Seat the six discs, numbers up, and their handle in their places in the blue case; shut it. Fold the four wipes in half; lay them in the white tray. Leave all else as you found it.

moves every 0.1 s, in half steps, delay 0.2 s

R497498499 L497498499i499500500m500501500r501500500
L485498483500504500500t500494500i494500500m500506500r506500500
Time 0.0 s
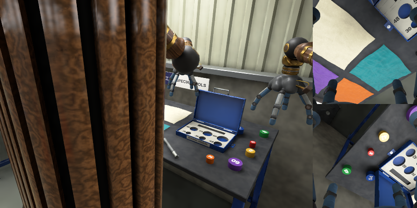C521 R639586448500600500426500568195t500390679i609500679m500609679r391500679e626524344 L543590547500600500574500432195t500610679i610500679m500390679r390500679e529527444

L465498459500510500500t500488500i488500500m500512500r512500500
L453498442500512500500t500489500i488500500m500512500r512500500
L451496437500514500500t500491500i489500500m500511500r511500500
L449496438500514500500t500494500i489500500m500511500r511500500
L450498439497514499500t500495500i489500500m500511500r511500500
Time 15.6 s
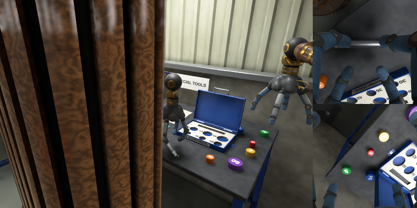C521 R639586448500600500426500568195t500390679i609500679m500609679r391500679e626524344 L521628464500600500411500546078t500549678i548500678m500452678r452500678e421533484

Lt500504502i507500503m500493503r493500503
hold
L497502499t500500501i501500502m500499502r499500502
L497516499t500496501
L499530498i495500500m500505500r505500500
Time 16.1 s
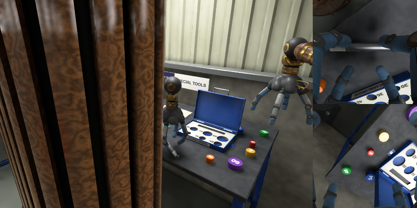C521 R639586448500600500426500568195t500390679i609500679m500609679r391500679e626524344 L520630464500600499411500546077t500549678i548500679m500452679r452500679e421534483

L501538497t500496500i495500500m500505500r505500500
L500538500t500497499i496500499m500504499r504500499
L499528498t500490497i487500496m500513496r513500496
L499518498t500498499i498500499m500503499r502500499
L497510499t500494498i491500497m500509497r509500497
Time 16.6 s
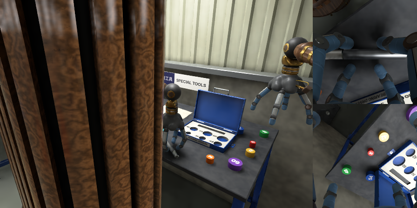C521 R639586448500600500426500568195t500390679i609500679m500609679r391500679e626524344 L520639464500600499411500546064t500543678i541500678m500459678r459500678e423536481

Lt500503501i505500502m500494502r495500502
Lt500502502r495500502
hold
Lt500500501i500500501m500501501r500500501
Lt500495500i496500501m500504501r504500501
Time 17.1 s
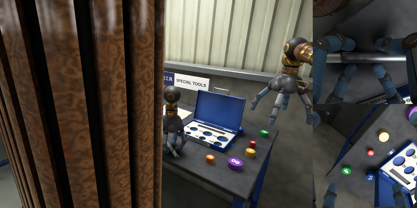C521 R639586448500600500426500568195t500390679i609500679m500609679r391500679e626524344 L520641464500600499411500546060t500540679i539500678m500461678r461500678e423537481

hold
Lt500495500i495500500m500505500r505500500
Lt500495500i494500500m500506500r506500500
Lt500495500i494500500m500506500r506500500
Lt500495500i494500500m500506500r506500500
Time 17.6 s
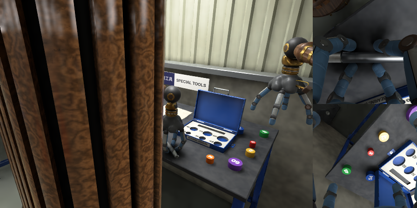C521 R639586448500600500426500568195t500390679i609500679m500609679r391500679e626524344 L520641464500600499411500546050t500535679i535500679m500465679r465500679e423537481

Lt500495500i494500500m500506500r506500500
Lt500495500i494500500m500506500r506500500
Lt500495500i494500500m500501499r501500499
Lt500495500i494500500
Lt500495497i491500495m501511495r511501495
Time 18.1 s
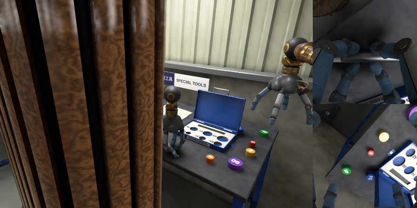C521 R639586448500600500426500568195t500390679i609500679m500609679r391500679e626524344 L521641464500600500411500546036t500527679i527500680m500471680r472500680e423537481

Lt500487492i480499488m501525488r525501488
Lt500484490i475499484m501531484r531501484
Lt500484491i477497486m503526486r526502486
Lt500482490i475494485m506524486r526506485
Lt500484491i479492487m507519489r520509489
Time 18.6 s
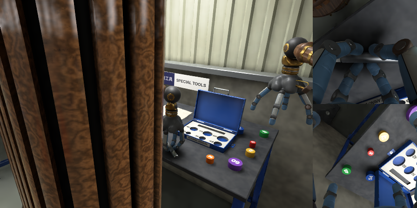C521 R639586448500600500426500568195t500390679i609500679m500609679r391500679e626524344 L520641464500600499411500546025t500524678i521504677m496479677r478495677e423537481

Li479491487r520510489
Lm508519489r520512489
hold
Li479489487m509519489r520513488
hold
Li479488487m510519489r520515488
L499494498
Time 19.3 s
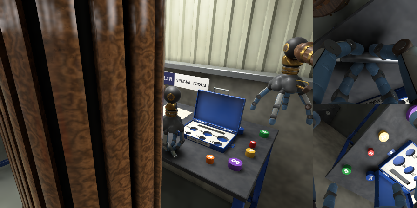C521 R639586448500600500426500568195t500390679i609500679m500609679r391500679e626524344 L520641464500600499411500546025t500524678i521504677m496479677r479495677e423537480

Li479488487m511519490r520517488
hold
Lt500483490i478486486m512519489r520518487
hold
hold
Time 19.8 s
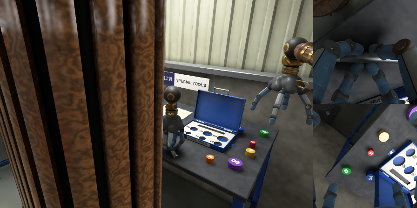C521 R639586448500600500426500568195t500390679i609500679m500609679r391500679e626524344 L520641464500600499411500546025t500524678i521504677m496479677r479496677e423537481

L499488498t499483490i478485486m514519489r520518488
L499482498
L500480500
L500480500t499482489i476484484m515520487r522519486
L500474500t499479488i473484482m515524485r525520484
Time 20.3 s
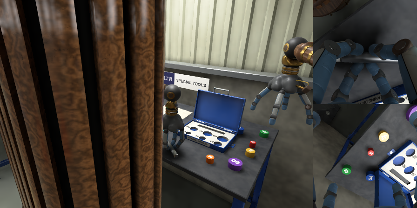C521 R639586448500600500426500568195t500390679i609500679m500609679r391500679e626524344 L520639464500600499411500546025t500524677i521504677m496479677r479496677e423536481

L503466501t499477485i469484478m515527482r528520481
L504464505t499476485i468484477m515528481r529521480e502498504
L504464505t499476485i468483477m516528481r529522480
L503466503t499476485
L503468503
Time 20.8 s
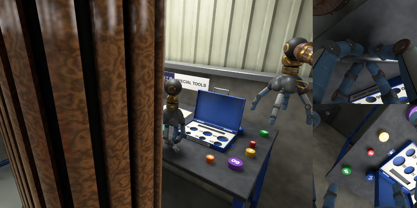C521 R639586448500600500426500568195t500390679i609500679m500609679r391500679e626524344 L521633465500600500411500546025t500523677i521504677m496479677r479496677e422535482

L503480503
L500492500t499477485i468482477m517528481
Lt499476485i468481477m518528481
Lt499476485i469481477
Lt499476485m519528481
Lt499476485i469480477
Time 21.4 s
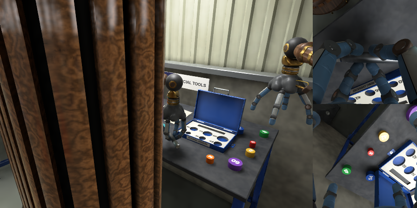C521 R639586448500600500426500568195t500390679i609500679m500609679r391500679e626524344 L522627466500600499411500546024t500523677i521503677m496479677r479496677e422534484

Lt499476485m519528480r528522480
L499498498t499476485m520528480
Lt498476485
Lt498476484
Lt498476485m521529480
Lt498476485
L515496508502494499500t498476485
L543498531503486497500t498476485
L565498545504480494500t498476485
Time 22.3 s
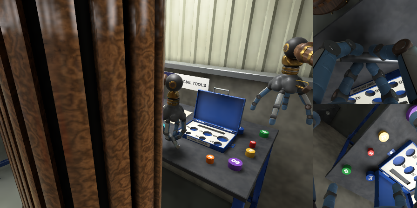C521 R639586448500600500426500568195t500390679i609500679m500609679r391500679e626524344 L522628466500600499411500546024t500523677i521503677m496479677r479495677e422534484

L571496549504478494500t498476485
L570496547504476494500t498476485
L570496547506476493500t498476484
L568494548506478493500t498476484
L568494548506478493500t498476484
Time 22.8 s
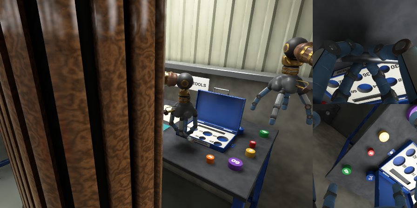C521 R639586448500600500426500568195t500390679i609500679m500609679r391500679e626524344 L540628479504600502404503527024t500523677i521503677m497479677r479495677e433539482

L571496549506478493500t498476485
L570496547506476493500t498476485
L571496549506476493500t498476484
L571494549506478493500t498476484e568492508
L571494549507478490500t498476484e569486510
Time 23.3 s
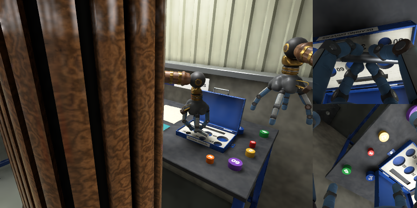C521 R639586448500600500426500568195t500390679i609500679m500609679r391500679e626524344 L559628492507599507400507506024t500523677i521503677m497479677r479495677e449541481

L569494549507478490500t498476484e570484507
L558498539506482493500t498476484e564484505
L537502527t498476484
L521506517t498476484
L516508515t498476484
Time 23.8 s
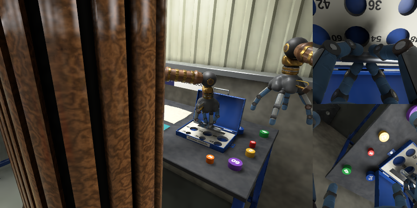C521 R639586448500600500426500568195t500390679i609500679m500609679r391500679e626524344 L577629505510599513401512488024t500523677i521503677m497479677r479495677e467538482

L515508513t498476484
L514506516t498476484
L516508515t498476484
L516508515t498476484
L513504509t498476484
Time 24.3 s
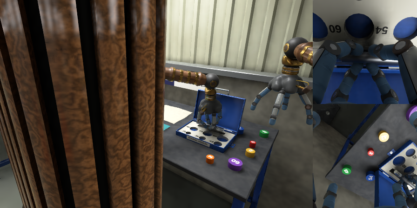C521 R639586448500600500426500568195t500390679i609500679m500609679r391500679e626524344 L582632508511599513402512488024t500523677i521503677m497479677r479495677e474537482

Lt498476484
L497496499t498476484
Lt498476484
Lt498476484
Lt498476484
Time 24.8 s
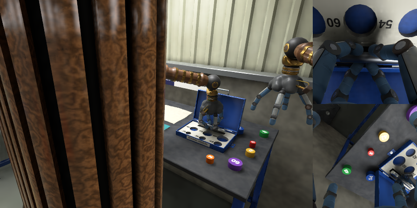C521 R639586448500600500426500568195t500390679i609500679m500609679r391500679e626524344 L585634511511599513402513488024t500523677i521503677m497479677r479495677e478535482

Lt498476484
L499498498t498476484
L499502498500498500500t498476484
L499502498t498476484
L497502499500498500500t498476484
L497500499t498476484
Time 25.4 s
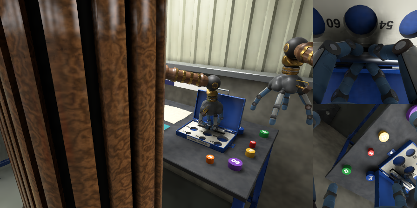C521 R639586448500600500426500568195t500390679i609500679m500609679r391500679e626524344 L585635511511599513402513487024t500523677i521503677m497479677r479495677e478536482

L499500498t498476484
L499502498t498476484m521529479
L499504498t498476484
Lt498476484
Lt498476484
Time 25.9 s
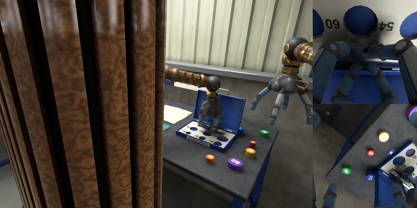C521 R639586448500600500426500568195t500390679i609500679m500609679r391500679e626524344 L585636511510599513402512487024t500523676i521503677m497479677r479495677e479536482

Lt498476484
Lt498476484
L497506499t498481489i474487483m513525484r524515485
Lt499493497i491496496m504508496r508504496
Lt500501500i501500500m500499500r499500500
Lt500502500r499501500
Lt500503500i503500500m501499499r499502499
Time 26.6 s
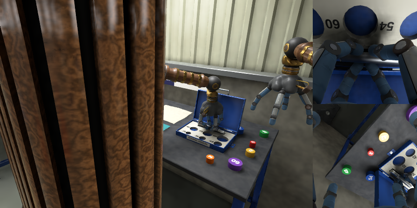C521 R639586448500600500426500568195t500390679i609500679m500609679r391500679e626524344 L585636511510599513402512487025t500523676i521504677m496478678r478494677e480535482

Lm502499499r499502499
Lt500508501i510498501m501493500r493501500
Lt500514503i516496502m502489501r489503501
Lt500517504i518495503m503490502r490504502
Lt500517505i517496504m503491502r492504502
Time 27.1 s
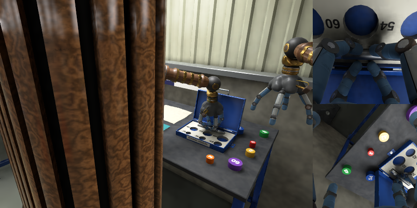C521 R639586448500600500426500568195t500390679i609500679m500609679r391500679e626524344 L585637511511599513402512487033t500526675i524504675m497473677r474495677e480536482

Lt500516505i513497504m502493502r494503502
Lt500507503i505499502m501497501r499501501
Lt500498501i494501499m500506498r507500498
L495510498t500491498i484501495m500515494r516500494
Lt500485494i476501489m500523488r524500488
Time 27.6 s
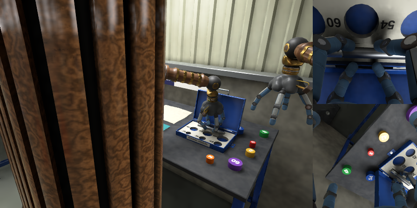C521 R639586448500600500426500568195t500390679i609500679m500609679r391500679e626524344 L585636511511599513402512487050t500536677i537499677m500466678r466500678e480535482

Lt500490496i484500493m500516493r516500492
Lt500508504i512499505m500485506r484501506
Li515496507m501478509r478503508
Lt500512506i517495508m502476509r475503509
Lt500511505i513497506m500492503r492500503
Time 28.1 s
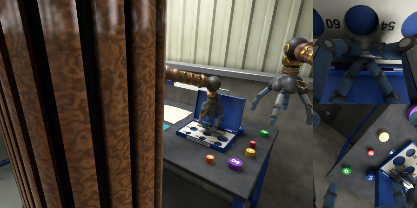C521 R639586448500600500426500568195t500390679i609500679m500609679r391500679e626524344 L585637511511599513402512487031t500527674i527502675m500476675r475499675e480536481

Lt500510504i512498504m500495502r497499501
Rt500503500i498500500m500498500r502500500 L497506499t500509504
R502496508500506500500t500508500i492500500m500492500r508500500 L495494498t500510503i512500503m499497501r499498500
R504492514500514500500t500512500i488500500m500488500r512500500 L493478494t500509503i510500503m498497501
R505488515500516500500t500510500i489500500m500489500r511500500 L490464493i505501502m499500500r501499500e488494512
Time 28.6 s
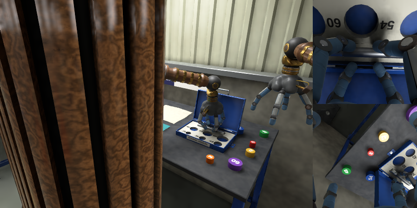C521 R639586448500600500427500568195t500392679i608500679m500608679r392500679e626524344 L585635511511599513402512487051t500535679i537498679m501464679r463501679e479535482

R502488514500516500500t500508500i489500500m500489500r511500500 L486456493t500497499i495501499m500501500r502500500e483492517
R502490514500516500500t500505500i489500500m500489500r511500500 L470446492t500494498i492501497m500502499e466496513
R505490515501516497500t500505500i489500500m500489500r511500500 L452438491i492501497e449502513
R505490515501516497500t500506500i489500500m500489500r511500500 L444432493e441500512
R503490516500516500500t500507500i489500500m500489500r511500500 L441434492e443500511
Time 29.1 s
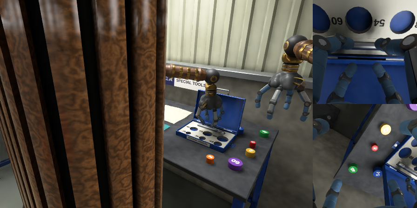C521 R641584453499600500438500578163t500407679i589500679m500589679r411500679e626523349 L580624509511598514402513487055t500538679i539499680m500463679r464500679e472535484

R507490515500514500500t500508500i489500500m500489500r511500500 L442434494e447496509
R507492515500514500500t500509500i489500500m500489500r511500500 L440436495e450494510
R507490515502516499500t500509500i489500500m500489500r511500500 L434440506497504503500e449488513
R504490514502516499500t500509500i488500500m500488500r512500500 L426448517495508504500e446484516
R504492514500516500500t500509500i488500500m500488500r512500500 L422450523494508507500e445480519
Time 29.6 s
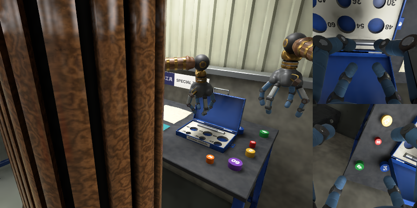C521 R643582457499600500450500587134t500419679i573500679m500573679r427500679e626521354 L565606508512598514402513487053t500536679i536500679m500464679r464500679e454536487

R505492515499516498500t500509500i488500500m500488500r512500500 L421452525494508507500e447478518
R505490515499516498500t500511500i494500500m500494500r506500500 L421452525494510507500e448476515
R504490514500516500500t500512500i494500500m500494500r506500500 L421450524496510506500e448474515
R506490513502516499500t500512500 L422450523496508506500e448472515
R507490515502514499500t500503499i493500498m500493498r507500498 L424450522494508505500
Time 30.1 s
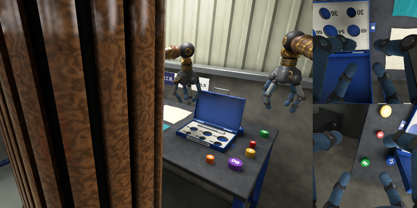C521 R645580462500600499464501593104t500434679i558500679m500558679r442500679e626520359 L544593514509599509401509495053t500536679i536500679m500464679r464500679e437531490

R507490515500514500500t500510497i482500495m500482495r518500495 L422450523494510505500
R506490513500516500500t500502499i498500499m500498499r502500499 L423450525496510506500
R506492513500516500500t500509499i493500499m500493499r507500499 L422450523496510506500
R504492514502516499500t500499502i510500503m500510503r490500503 L424450522494508507500
R506490513502516499500 L424450522494508507500e453458513
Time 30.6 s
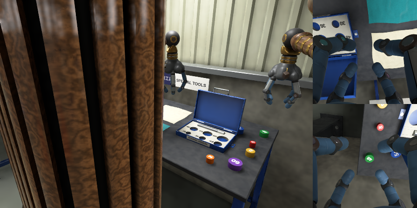C521 R647578466500600500477500597079t500446677i545500676m500545676r455500676e625518364 L526581520506600505400506502053t500536679i536500679m500464679r464500679e421525492

R507490515500516500500 L424450522495510504500e444428526
R507492515500514500500t500499500i503500500m500503500r497500500 L424450522495510504500e443426524
R507492510500514500500 L429454522495508504500e457446511
R504492505 L457470511497504503500
R502496499502502499500 L485488500
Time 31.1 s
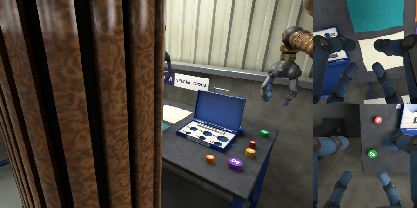C521 R648576471500600500493500600089t500446679i554500679m500555679r446500679e625516369 L503567527501600501401501512053t500536679i536500679m500464679r464500679e404511495

hold
L503498497
hold
L499498498
R498496496
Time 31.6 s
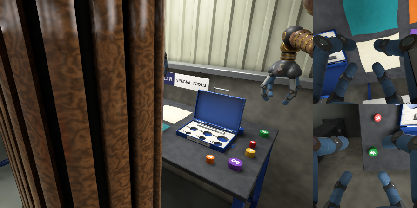C521 R649575471500600500495500600089t500446679i555500679m500555679r445500679e625515370 L499564528500600500401500513053t500536679i536500679m500464679r464500679e401507494

R499496494
hold
hold
hold
hold
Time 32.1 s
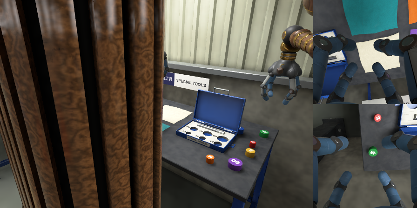C521 R649575471500600500495500600089t500446679i555500679m500555679r445500679e625515369 L499564528500600500401500513053t500536679i536500679m500464679r464500679e401507494

B502501500
B509503500
B519506500
B527509500
B534511500
B538512500
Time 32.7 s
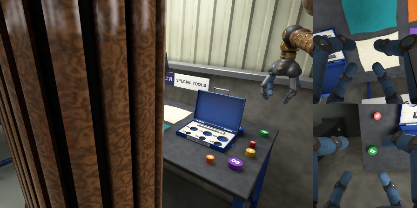C521 R649574473500600500495500600089t500446679i555500679m500555679r445500679e626515373 L500564530500600500401500513053t500536679i536500679m500464679r464500679e402507498

B538512500
B535512499
B530510499
B522507500
B513504500
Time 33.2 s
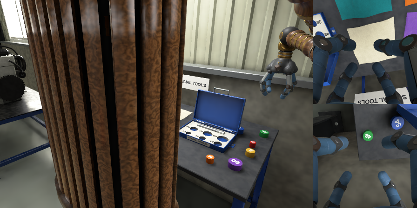C521 R659575494500600500495500600089t500446679i555500679m500555679r445500679e635515392 L510565551500600500401500513053t500536679i536500679m500464679r464500679e411507517

hold
hold
hold
hold
hold
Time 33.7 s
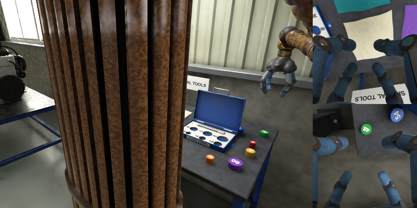C521 R662575499500600500496500600089t500446679i555500679m500555679r445500679e638515397 L512564556500600500401500513053t500536679i536500679m500464679r464500679e413507523

hold
hold
hold
hold
hold
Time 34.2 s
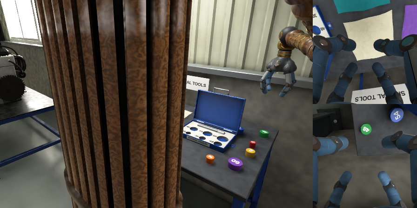C521 R662575500500600500495500600089t500446679i555500679m500555679r445500679e638515398 L513564557500600500401500513053t500536679i536500679m500464679r464500679e414507523

hold
R499508498e500504509 L501506497e507508506
R499520498e500516509 L501520497e507520506
R501530497e499528507 L501530497e506532504
R501538497e497536508 L499538498e508540503
